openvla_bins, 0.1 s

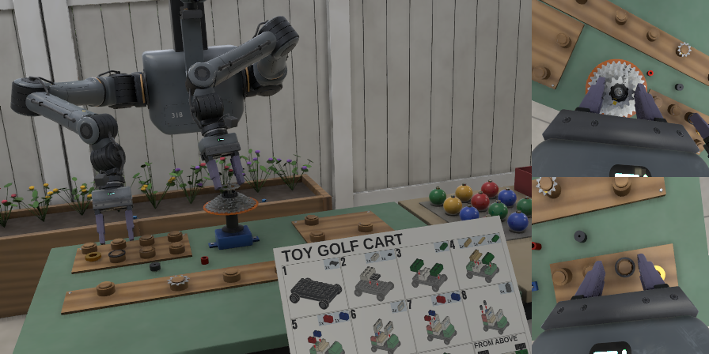R -372 151 1429, 16 97 -21, -97 12 -20, 59. L -94 13 1469, 28 95 -17, -89 18 -43, 53. Base. Camera 581, -6 -96 -28

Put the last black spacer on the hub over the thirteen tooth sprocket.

127 128 128 128 128 128 160 128 130 129 128 128 128 118 128 128 128
